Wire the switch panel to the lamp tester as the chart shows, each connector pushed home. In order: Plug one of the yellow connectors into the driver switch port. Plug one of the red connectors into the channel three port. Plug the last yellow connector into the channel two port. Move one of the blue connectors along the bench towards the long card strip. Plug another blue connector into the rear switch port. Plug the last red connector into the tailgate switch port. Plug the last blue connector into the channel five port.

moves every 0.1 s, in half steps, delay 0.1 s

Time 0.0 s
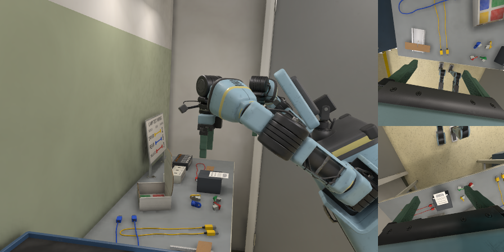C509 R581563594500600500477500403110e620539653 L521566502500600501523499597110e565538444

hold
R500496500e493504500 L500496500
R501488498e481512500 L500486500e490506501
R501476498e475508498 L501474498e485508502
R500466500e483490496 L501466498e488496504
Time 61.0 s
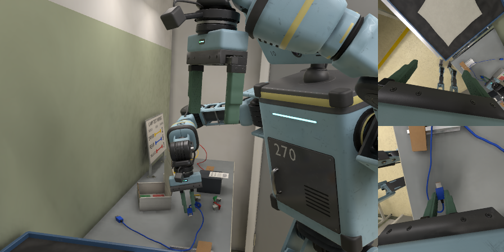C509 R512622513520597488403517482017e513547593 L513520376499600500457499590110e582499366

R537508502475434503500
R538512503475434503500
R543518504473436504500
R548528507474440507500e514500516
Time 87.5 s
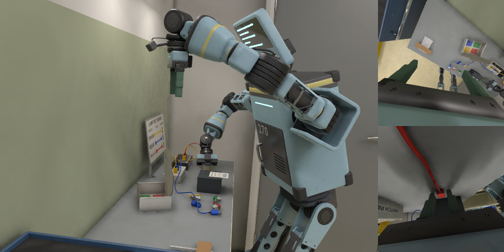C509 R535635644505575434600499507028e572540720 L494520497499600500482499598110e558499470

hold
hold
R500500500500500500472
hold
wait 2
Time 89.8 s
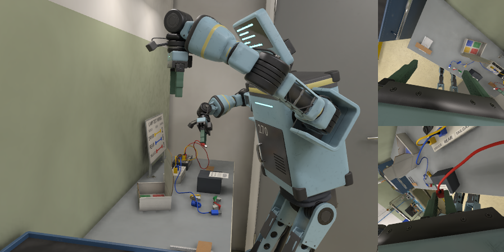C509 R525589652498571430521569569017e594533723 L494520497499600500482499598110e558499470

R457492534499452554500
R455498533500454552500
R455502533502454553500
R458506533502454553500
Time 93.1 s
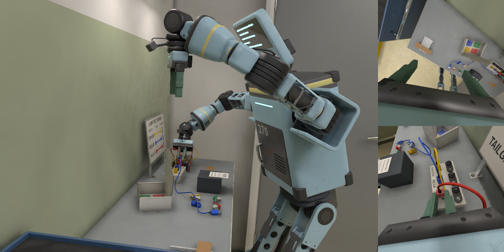C509 R498617660488566425401500515017e566538718 L494520497499600500482499598110e558499470

hold
R501502503
hold
hold
hold
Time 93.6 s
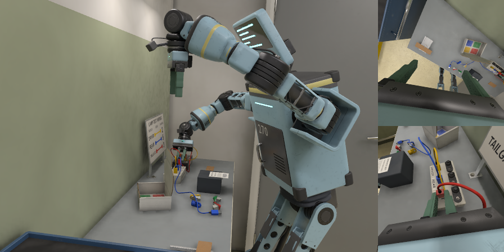C509 R498617661488566425401500515017e566538718 L494520497499600500482499598110e558499470

R499502502
R496504502
R497506501
R500506500
R502508501
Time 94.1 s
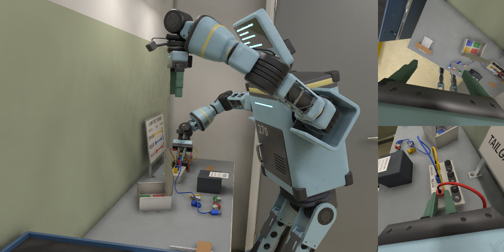C509 R498619661488566425401500515017e565538717 L494520497499600500482499598110e558499470

R500512500
R500516500
R502518501
R502518501
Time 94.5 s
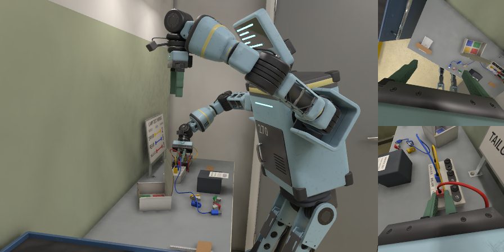C509 R497620661488565425401499515017e564539717 L494520497499600501482499598110e558499470

hold
hold
R500530500506500499500
R500546500507500497500
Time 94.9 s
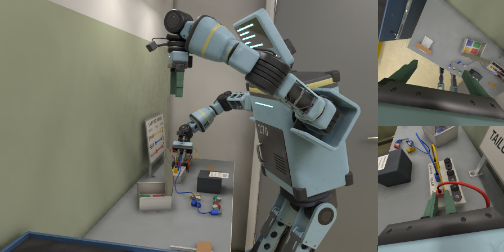C509 R497621661488565425401499515017e563539717 L494520497499600501482499598110e558499470

R500542500507500497500
hold
hold
hold
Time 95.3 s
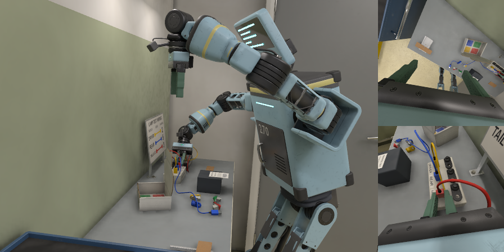C509 R497622661488564424401500515017e562540716 L494520497499600501482499598110e558499470

R501516503506500499500
R501500503
R501496503503500499500
hold
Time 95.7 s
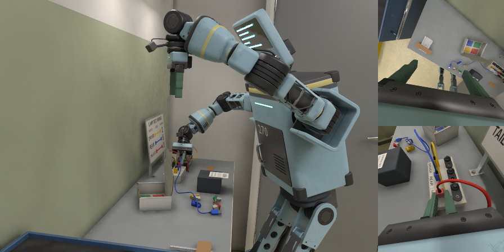C509 R497622661489565425401500515017e563539717 L494520497500600500481499598110e558499470

hold
hold
R501494503500500500511
hold
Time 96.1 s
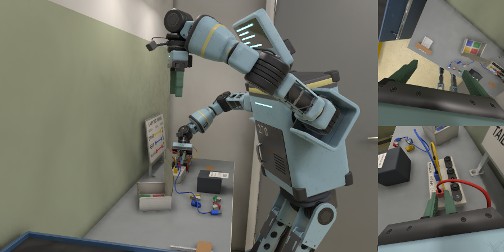C509 R497622660489565425401500515021e563539717 L494520497499600500482499598110e558499470

hold
R501502503
hold
hold
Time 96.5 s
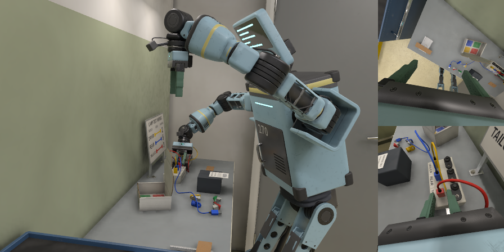C509 R497622661488565425401500515028e563539717 L494520497499600500482499598110e558499470

hold
hold
R504482519
R511458535
R531428527503498502500
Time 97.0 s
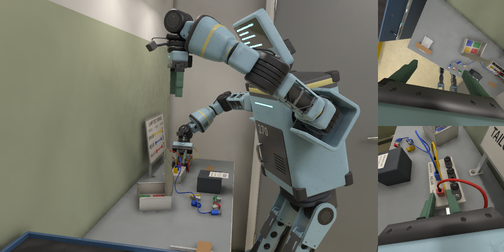C509 R498619664488565425401500515028e567538718 L494520497499600500482499598110e558499470

R549410501506492506500
R560414465511484512500
R563430431517474518500
R555448407522466521500
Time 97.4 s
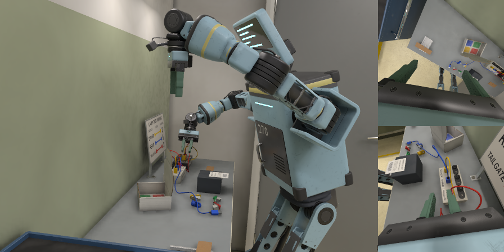C509 R509601661490570429401492506028e584535723 L494520497499600500482499598110e558499470

R547466392525460523500
R538478384525456523500
R533486381524456522500
R528494381523454519500e383496464
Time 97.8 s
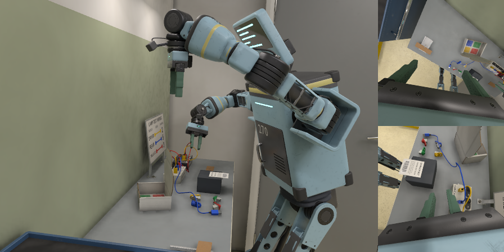C509 R519594638496581442406477473028e573534720 L494520497499600500481499598110e558499470

R524500380524454518500e362486445
R518502381523454517500
R518506379522452514500
R515510379521450511500
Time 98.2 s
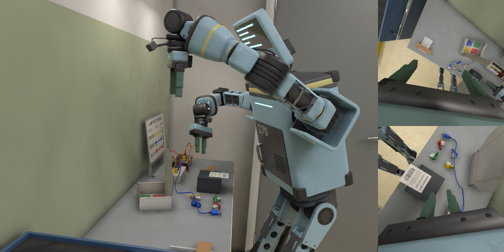C509 R523594611502590457426473439028e541531704 L494520497500600500482500598110e558499470

R512514380521450511500e371480352
R510518381521450508500e393482340
R507520381519450507500e418490334
R507526381517448504500e440502334
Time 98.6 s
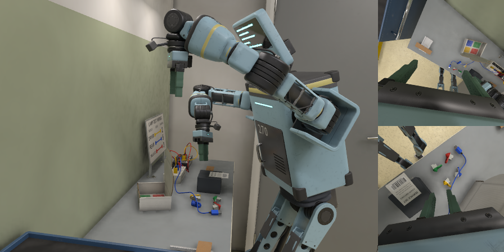C509 R525598585508597475456481412028e518528669 L494520497499600500482499598110e558499470

R507532381518446502500
R506538386516448501500
R505544387515450498500
R504556393514458497500
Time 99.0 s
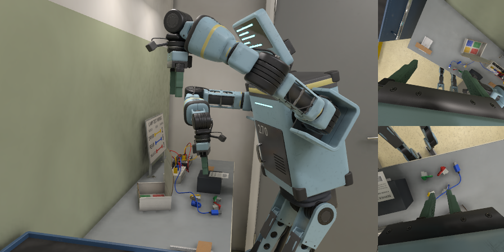C509 R527605559515599493494494400028e512533633 L494520497499600500482500598110e558499470

R504564401508468498500
R505566425503480499500
R501558453500490500500
R498542477
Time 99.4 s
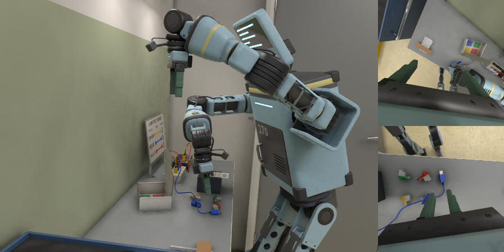C509 R528618540518598503515500401028e518544612 L494520497499600500481499598110e558499470

R498526492
R498514499
R500506500
hold
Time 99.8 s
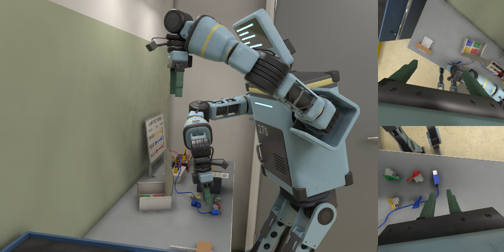C509 R528623538518598503516500401028e519546610 L494520497499600500482499598110e558499470

hold
R500500500
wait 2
R520512506513504506500
R537526512527506510500
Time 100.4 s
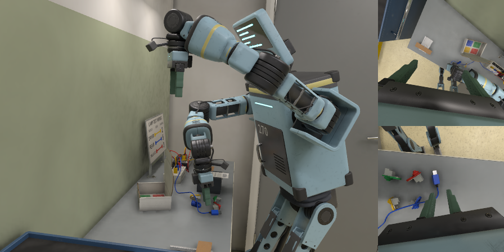C509 R529624539516599506514503401028e519546609 L494520497499600500482499598110e558499470

R538540515529506511500e527504446
R524546515524506511500e526512455
R509538513515504507500
R502526508
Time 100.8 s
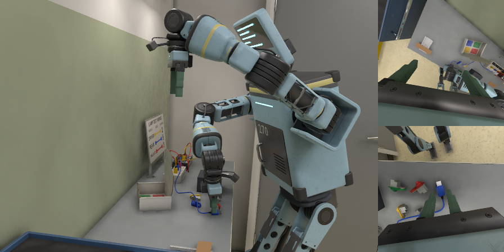C509 R535633541510597522510522403028e524548599 L494520497500600501481499598110e558499470

R498512503
R499506502
R500502500
hold
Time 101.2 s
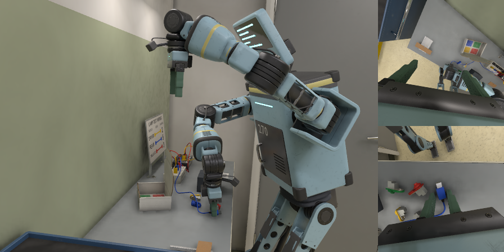C509 R535635542510597523509522403028e525549599 L494520497499600500482499598110e558499470

hold
R503504499
R504508500
hold
hold
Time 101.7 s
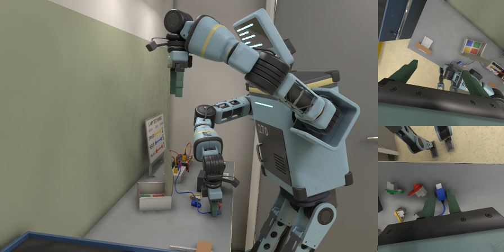C509 R535635542509597522509521403028e525550599 L494520497499600500482499598110e558499470

R502504501500500500472
hold
hold
hold
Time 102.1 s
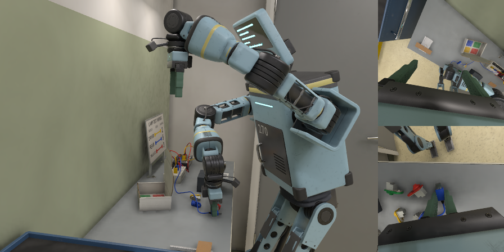C509 R535636542509597522509521403017e525550599 L494520497499600500482499598110e558499470

hold
hold
R500474500
R497448498500506500500
R494442491496530507500
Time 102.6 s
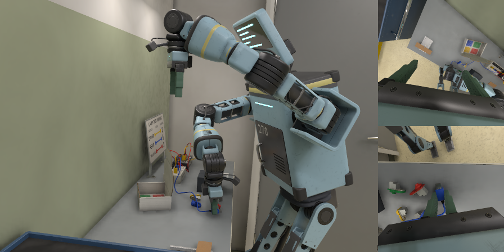C509 R535630542509597522508521403017e523546600 L494520497499600500482499598110e558499470

R496452488492554512500
R494460484491564514500
R490466482490566512500
R487474475489568510500
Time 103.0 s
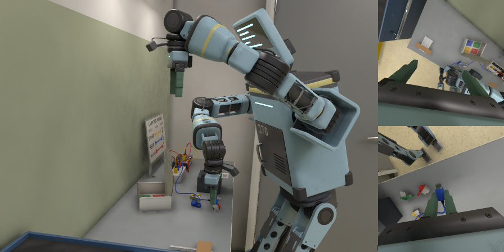C509 R533621538507599512463513408017e521540604 L494520497499600500482499598110e558499470

R485482471487568509500
R482496469488568507500
R483512470488566504500
R488526474486566503500
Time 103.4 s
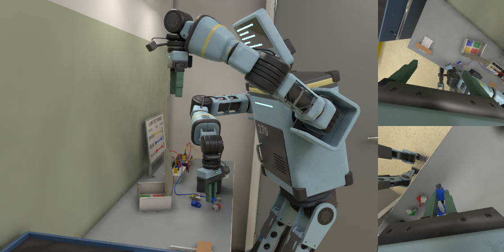C509 R530620532505600500422504438017e520540605 L494520497499600500482499598110e558499470

R491532480487566501500
R494534487487568499500e497516508
R495538490486564496500e498518511
R496546491490546496500
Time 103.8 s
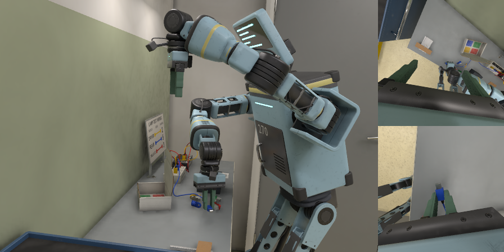C509 R528628529502599488401500483017e520544606 L494520497499600500482499598110e558499470

R497548493494526498500
R499538497
R500522500
R500510500
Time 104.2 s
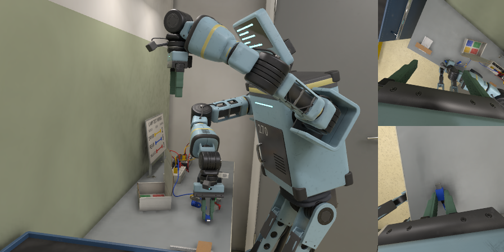C509 R528636528501599485400501495017e521549606 L494520497499600500482499598110e558499470

R500506500
hold
hold
R500500500500500500515
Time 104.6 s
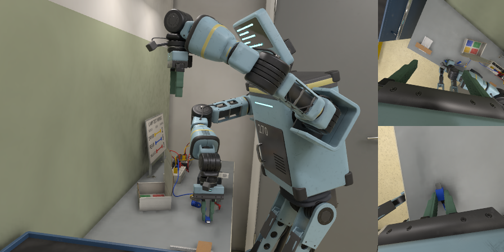C509 R528636528501599485400500495017e521550606 L494520497499600500482499598110e558499470

hold
hold
hold
hold
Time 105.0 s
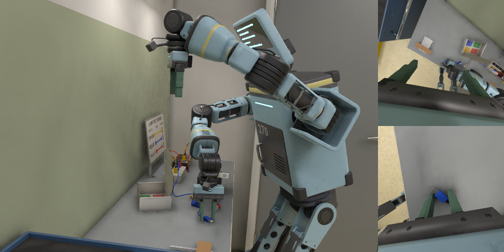C509 R528636528501599485400500495032e521550606 L494520497499600500482499598110e558499470

hold
R500496500491496499500
R500494500482492495500
R501494503475490494500
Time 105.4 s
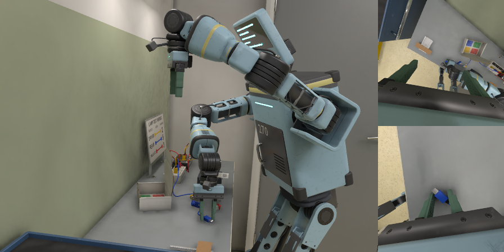C509 R528636528503598479400501492032e520550609 L494520497499600501482499598110e558499470

R501494503471488493500
R501496503468486494500
R501498503467486493500
R500498500467484493500
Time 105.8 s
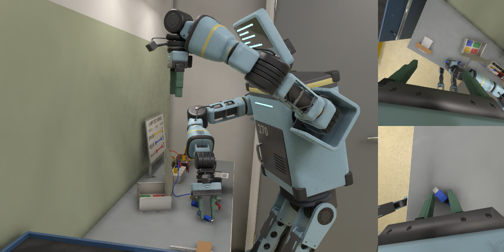C509 R528635528510590457402503481032e517554622 L494520497499600501482499598110e558499470

R499500502467484493500
R499500502468486491500
R499500502469486492500
R499502502474488496500
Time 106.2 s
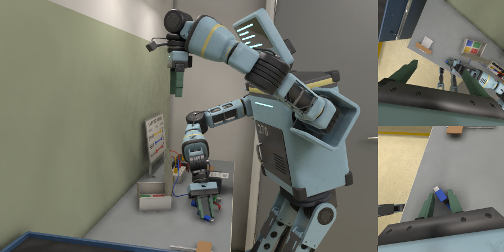C509 R527635529521576439405502469032e518563633 L494520497499600500482499598110e558499470

R499502502479492496500
R500500500487496499500
hold
hold
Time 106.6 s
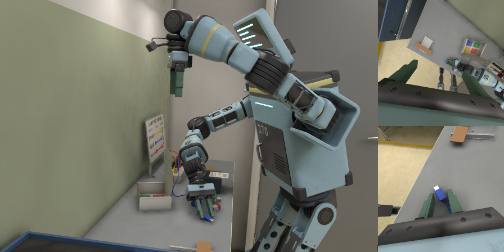C509 R527635529525569432406500465032e520569637 L494520497499600500482499598110e558499470

hold
R500502500
R500502500500500500468
hold
hold
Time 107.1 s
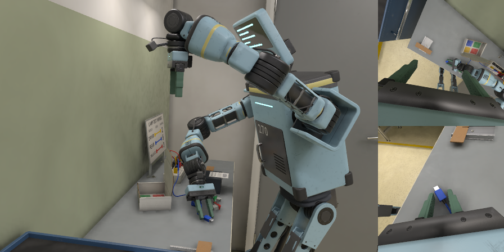C509 R527635529525569432406500466024e520569637 L494520497499600500482499598110e558499470

hold
hold
hold
R502476501
R502448504501500498500
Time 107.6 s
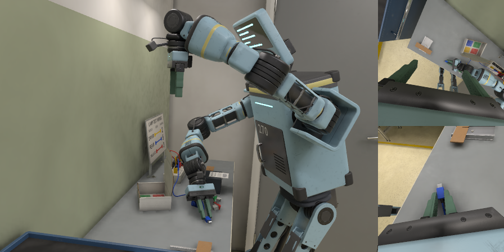C509 R528635529525569432406500465017e520568638 L494520497499600500482499598110e558499470

R501422513504500498500
R505404522506500494500e473428523
R507398533516504486500
R508400543526510478500
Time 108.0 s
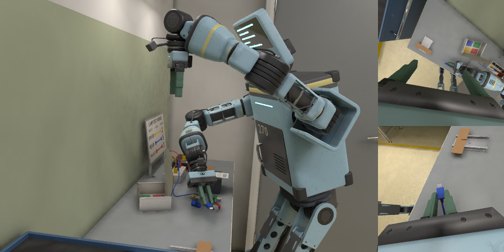C509 R528617532526571435406504466017e515553643 L494520497499600500482499598110e558499470

R510404551531516470500
R512406555533522467500
R512406560530530467500
R511410564528536471500e504424550
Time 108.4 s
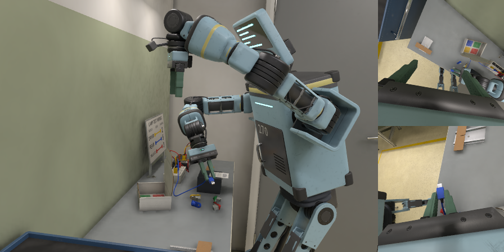C509 R530595544534578447406530484017e513537650 L494520497499600501482499598110e558499470

R513412570524542470500e511426564
R513418572520544472500
R512426579517544473500
R510432585516544475500
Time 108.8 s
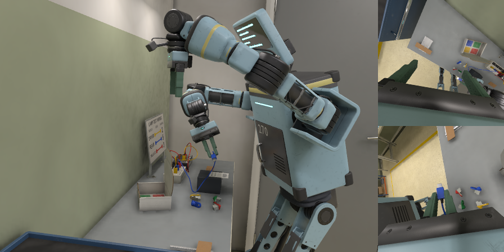C509 R533577559534579449415549519017e517522666 L494520497500600501482499598110e558499470

R510440592515544472500
R510450596515544472500
R508460600514544471500e566486601
R507466604512544470500e578496604
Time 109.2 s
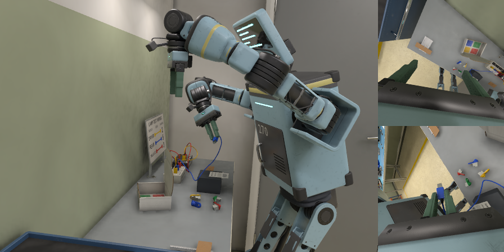C509 R536564579532579447438559551017e529517688 L494520497499600501482499598110e558499470

R506474606510544469500e588512601
R502480608510544469500e597522597
R500486609509544468500
R497490609507544467500
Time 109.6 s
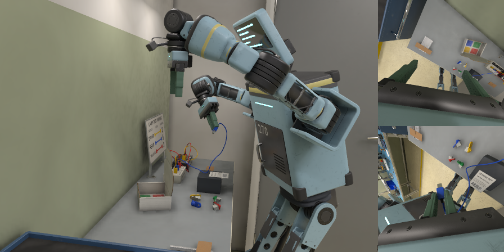C509 R537559603530576442473565571017e550521709 L494520497499600501482499598110e558499470

R495494608507544467500
R492496609504542467500
R489500607503542466500
R485502609502542468500
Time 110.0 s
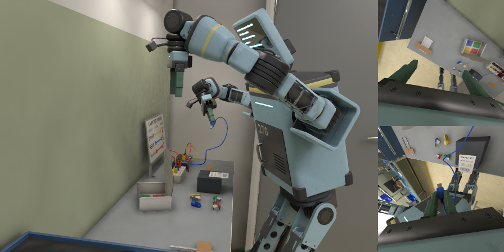C509 R536557626528570434514565575017e573531720 L494520497499600501482499598110e558499470

R482506610502540468500
R480508610502540468500e571530512
R477508606502540468500e552526507
R475510610502540468500e542520505
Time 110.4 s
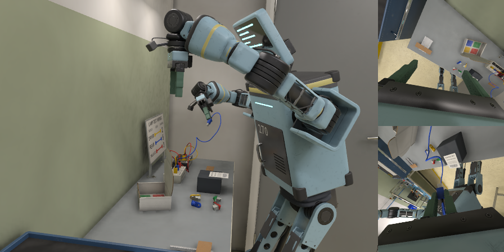C509 R532558650523564427551556565017e589538723 L494520497500600501482499598110e558500470

R474512609504538467500e528510501
R472518608504538467500e516504501
R470522607504538467500e507498500
R469522608503538466500e497494501
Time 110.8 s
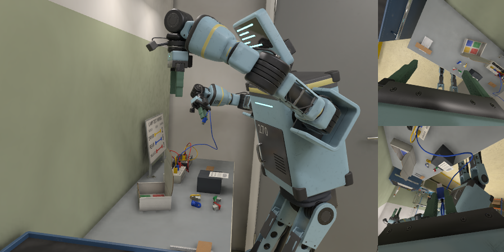C509 R527561673516561422579539547017e594539723 L494520497499600501482499598110e558499470

R467528607504536464500e483492501
R467534604505536465500
R465540603505536465500
R467548600507536467500
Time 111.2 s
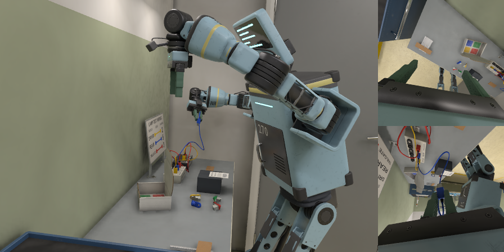C509 R520567696510559420596515523017e589537723 L494520497499600500482499598110e558499470

R467560593512536474500
R466574587516534482500
R468586579521530492500
R472596567524526499500
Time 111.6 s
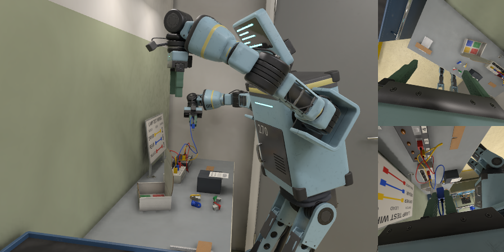C509 R513580715500564423600497497017e581535722 L494520497499600500482499598110e558499470

R477604554521520504500
R483606541517514504500
R490592527511508502500
R495574516
